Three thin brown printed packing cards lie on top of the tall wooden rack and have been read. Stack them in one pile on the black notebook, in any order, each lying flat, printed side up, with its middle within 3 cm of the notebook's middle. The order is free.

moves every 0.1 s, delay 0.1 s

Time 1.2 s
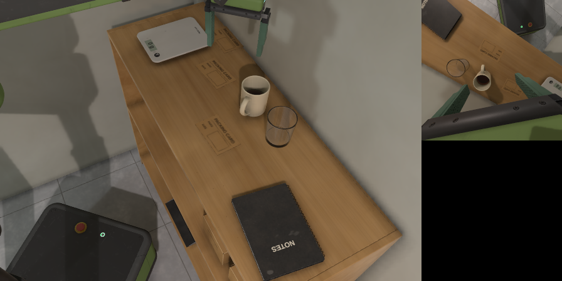C554 R513649432500600500405500531110e490582422

hold
R499500499499498499500
R498500496497495499500
R496500493495492498500
R495499491493488497496
R493498489492485496500
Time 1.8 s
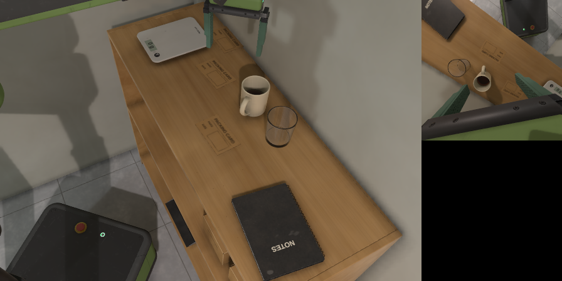C554 R512649430501600497403502526110e489582422

R492497487490483496500
R491496486489483496500
R491495486488482497496
R492494486488482498500
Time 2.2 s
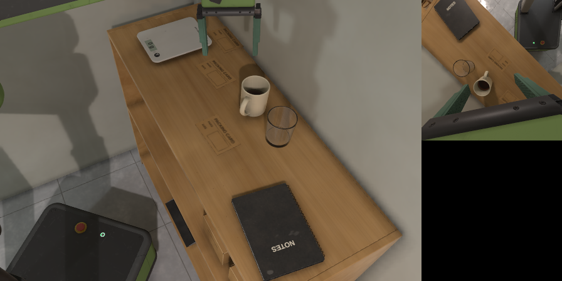C554 R510649427507599488401508509106e482582424

R492493486488483498500
R492492486487483498500
R491491486487483499496
R491491486487483500500
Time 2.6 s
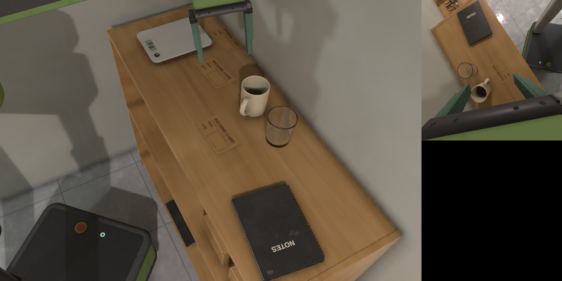C554 R507646421515596475402511483102e475582426

R492490486487483500500
R492489487487484500500
R493489488487486501500
R494491490489489501500
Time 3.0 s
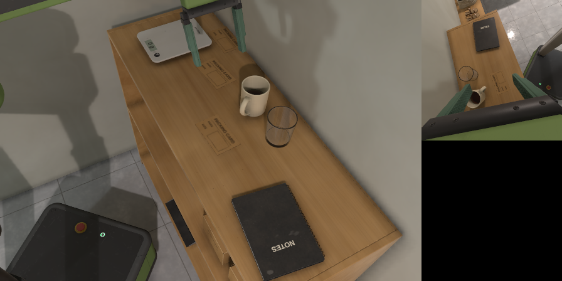C554 R503643416522591464408506461098e468582428

R496493492492492501497
R497495495495495501497
hold
hold
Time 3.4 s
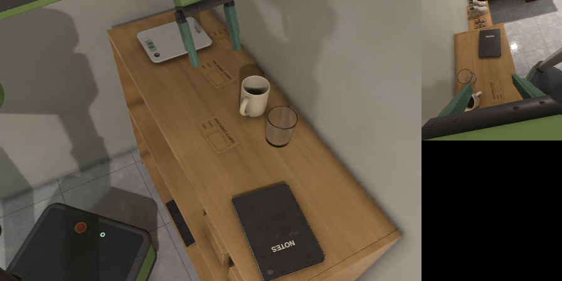C554 R502640413525586457413500450095e464582429

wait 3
R500500500
R500503500
R500507500e499507500
R500512500e499512500
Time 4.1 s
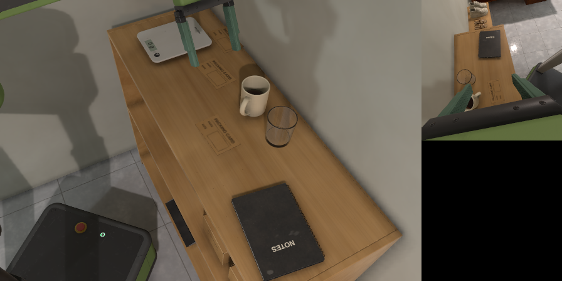C554 R502640413525586456413500450095e464583429

R500517500e499517500
R500522500e499522500
R500527500e500525499
R500531500e501527497
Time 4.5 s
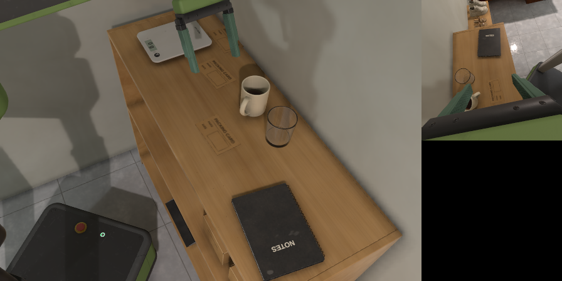C554 R502646413525586456413500450095e464588429

R500534500e501527496
R500532500e501527498
R500532501e500527499
R500530501e499527500
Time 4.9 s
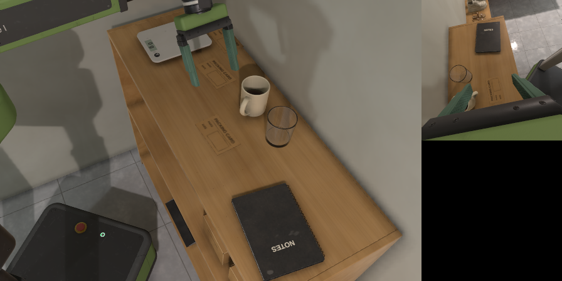C554 R502656413524587457413500450095e464598428

R500532501e500527499
R500531500e500527499
R500531500e500527499
R500531500e499527499
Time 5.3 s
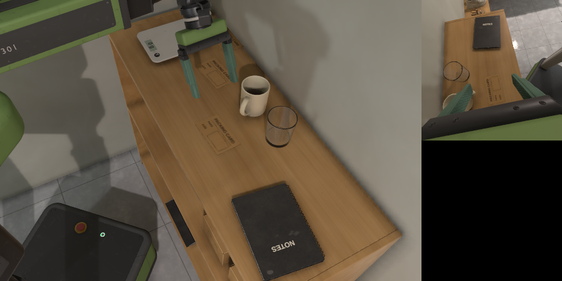C554 R502666413524587458413500450095e464608428

R500531500e500527499
R500531500e500527499
R500531500e500527499
R500531500e499527500
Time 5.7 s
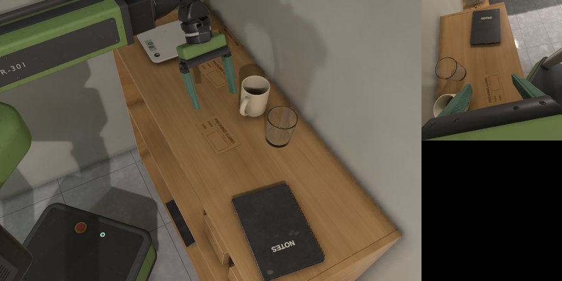C554 R502676413524587457413500450095e464618428

R500530500e499527500
R500531500e500527499
R500532501e500527499
R500532501e500527499
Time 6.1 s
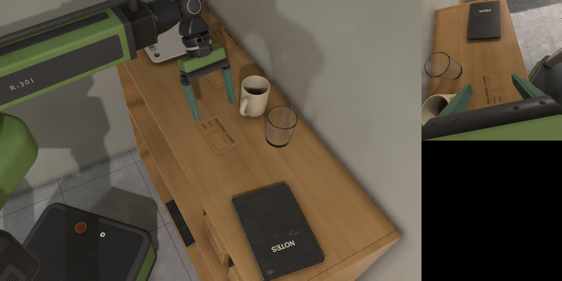C554 R502686413524587457413500450095e464628428

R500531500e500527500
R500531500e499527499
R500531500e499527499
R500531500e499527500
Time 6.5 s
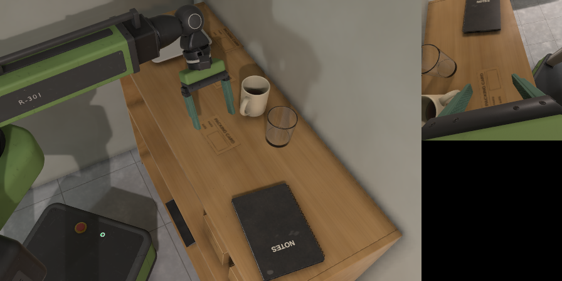C554 R502696413524587457413500450095e464638428

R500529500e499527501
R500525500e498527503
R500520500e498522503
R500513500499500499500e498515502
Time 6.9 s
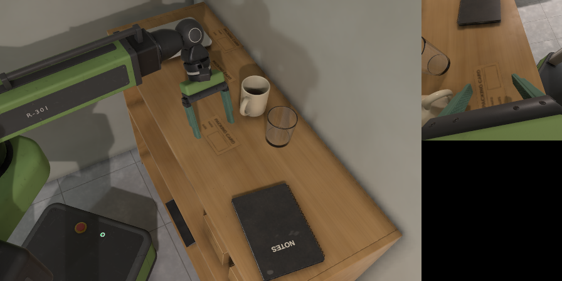C554 R502706413525587457413500450095e464648428

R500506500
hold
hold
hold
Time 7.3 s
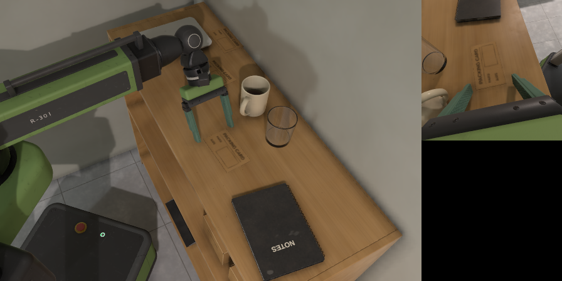C554 R501709413525586456413500450095e463652429

R505500491
R510500482
R516499471
R519499466499500499500
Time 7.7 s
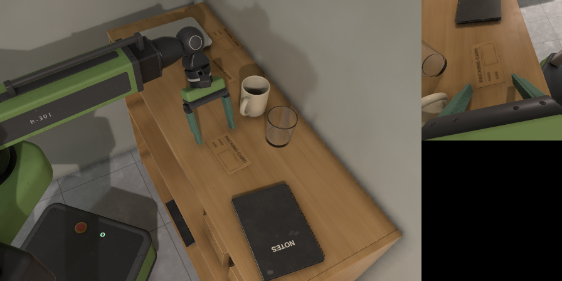C554 R503709410525586456413500450095e465652426

R518499469
R514499475
R508499486
R503499494
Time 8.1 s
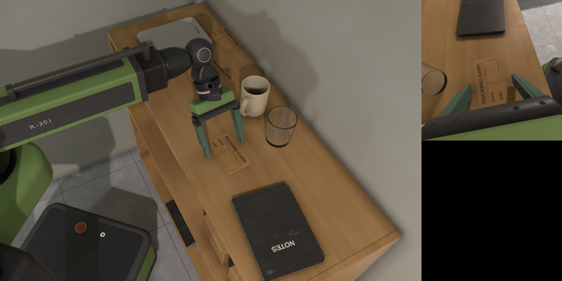C554 R509709399526586456413500450095e469652418

hold
hold
R500500500
R500500500500500500495
R502502500501500501500
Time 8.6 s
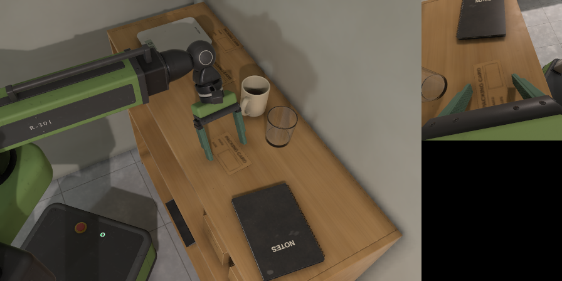C554 R510709398526586455413500450095e470652417

R504503501502499502500
R504505502503499502500
R502505501503500502500
R501505501504500502500
